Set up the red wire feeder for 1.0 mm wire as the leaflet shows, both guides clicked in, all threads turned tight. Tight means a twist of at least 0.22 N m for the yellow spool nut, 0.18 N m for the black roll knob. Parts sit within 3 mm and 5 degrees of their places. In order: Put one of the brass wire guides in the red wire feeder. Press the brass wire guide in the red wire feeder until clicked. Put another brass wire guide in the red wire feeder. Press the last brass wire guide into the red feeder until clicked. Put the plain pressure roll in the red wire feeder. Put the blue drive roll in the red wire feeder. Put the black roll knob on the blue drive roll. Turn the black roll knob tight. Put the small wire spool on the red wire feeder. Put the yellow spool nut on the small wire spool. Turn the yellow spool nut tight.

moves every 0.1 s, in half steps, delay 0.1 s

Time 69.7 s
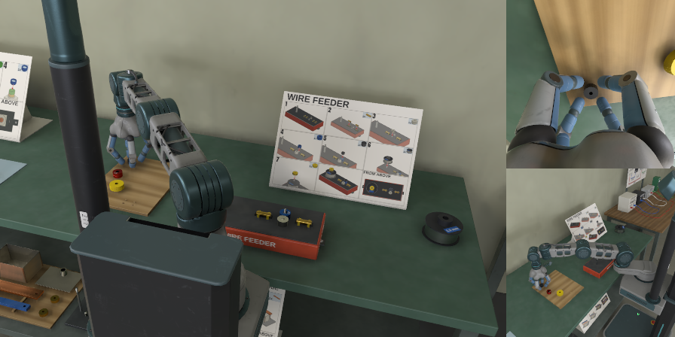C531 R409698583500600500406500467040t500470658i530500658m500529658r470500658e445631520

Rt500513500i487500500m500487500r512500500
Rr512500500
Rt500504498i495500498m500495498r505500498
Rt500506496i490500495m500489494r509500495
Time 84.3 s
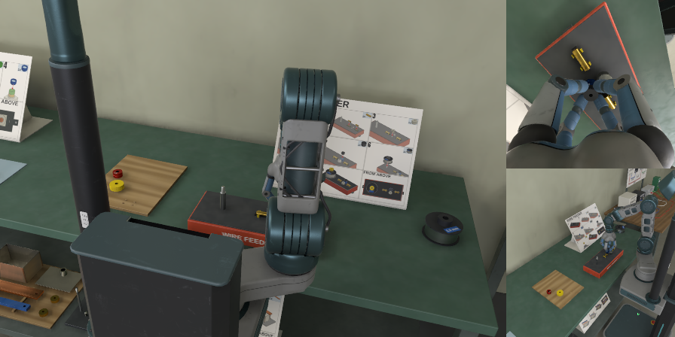C531 R529684503500600500403500525020t500481657i520500657m500520657r481500657e526580442

R500498500500610500500
R499498502500612500500
R499498502500612500500
R501498503500610500500
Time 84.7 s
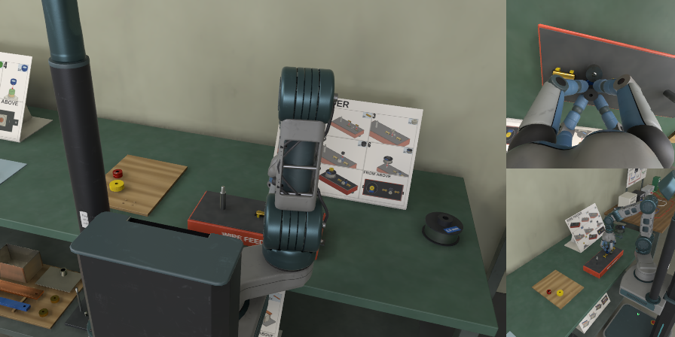C531 R529684503500600500451500587020t500481657i520500657m500520657r481500657e525580442

R501498503500610500500e502500501
R501498503500612500500
R502498501502612501500
R501500503500610500500
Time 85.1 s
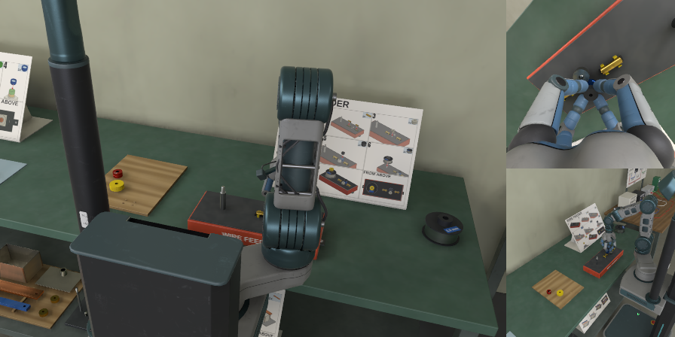C531 R529684503500600500529500596020t500481657i520500657m500520657r481500657e524580443

R502498501500610500500
R502498501500612500500
R502498501502612501500
R502498501500610500500
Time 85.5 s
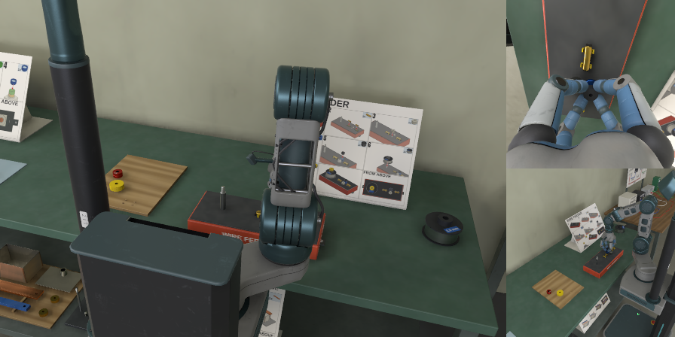C531 R529684503500600500589500545020t500481657i520500657m500520657r481500657e523580443

R502498501500610500500
R502498501500612500500
R502498501500612500500e494500500
R502500501500612500500
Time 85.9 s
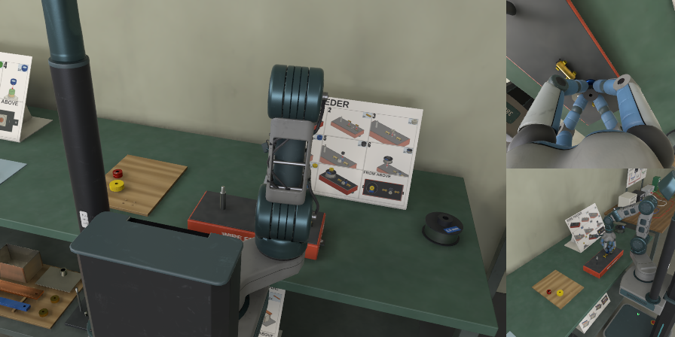C531 R529684503500600500594500467020t500481657i520500657m500520657r480500657e520580443

R502498501500610500500
R502498501500610500500
R503498499500606500500
R501498498501586498500e490500498
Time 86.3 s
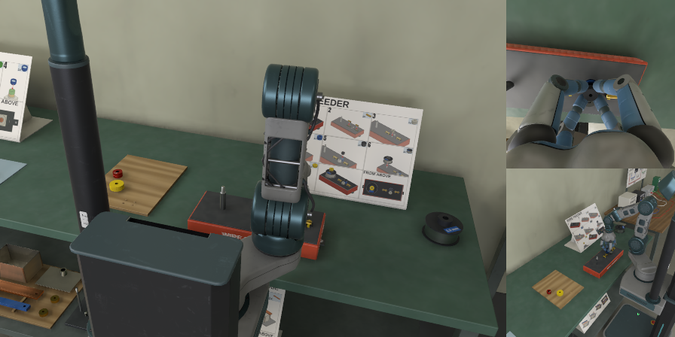C531 R529684504499600500550500414020t500481657i519500657m500520657r480500657e518580444

R500500500501558498500
R500498500500530500500
hold
hold
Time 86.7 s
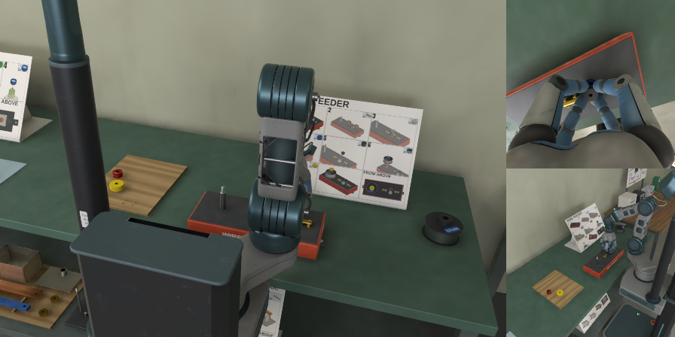C531 R529684504500600500506500400020t500481657i519500657m500520657r480500657e517580444

hold
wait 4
Rt500505498i492500496m500491496r509500496
Rt500499500i499500500m500499500r499500500
Rt500498500i502500500m500502500r498500500
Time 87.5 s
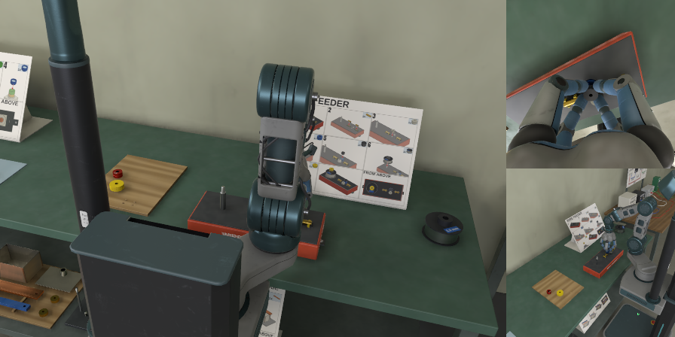C531 R529684504500600500506500400021t500480657i520500657m500521657r480500657e517580444

R501498498t500496500i504500500m500504500r496500500
Rm500504499
Rt500497500r497500500
Rt500498500
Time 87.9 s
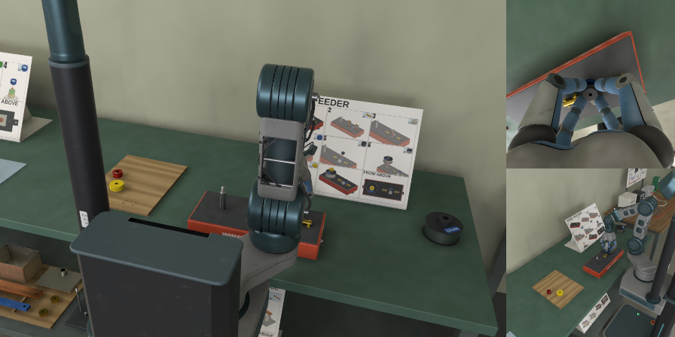C531 R529684503500600500506500400030t500476657i524500657m500525657r476500658e517580443

Rt500498500i502500500m500501500r498500500
R500500500500476500500
R500500500500434500500
R500500500500402500500
R502500501500390500500
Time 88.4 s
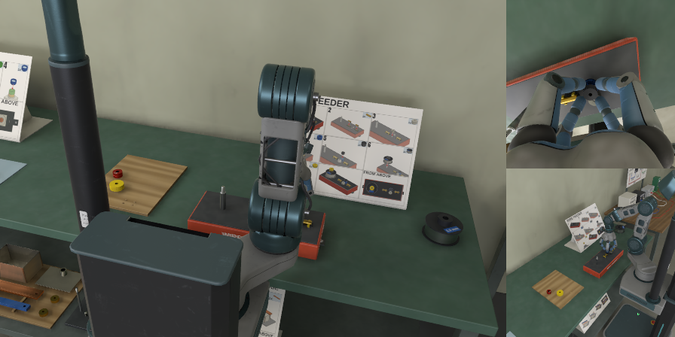C531 R529684503500600500536500407032t500475657i525500657m500525657r474500658e518580443

R500500500500390500500
R500498500500390500500
R500498500500390500500
R500500500500388500500
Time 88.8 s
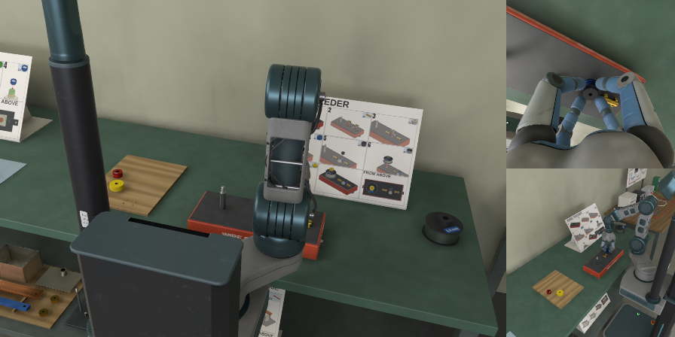C531 R529683503500600500592500462032t500475657i526500657m500525657r474500658e521580443

R500502500500390500500
R500500500500390500500
R500500500500390500500
R500500500500390500500
